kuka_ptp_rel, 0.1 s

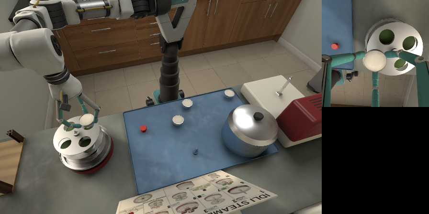R joints 129 75 -118 73 -83 100 -62, 500 -554 220, 0 1 -100, -52 -86 -1, 48, tips 0 -31 199, 26 15 199, -27 15 199. Torso joints 339. Base. Camera 922 -424 734, -58 21 -79, 36 93 -1

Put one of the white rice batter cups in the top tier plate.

PTP_REL {A1 -1.44, A2 -1.26, A3 0.21, A4 -5.21, A5 0.04, A6 -0.51, A7 -4.01}
GRIP(33.6)
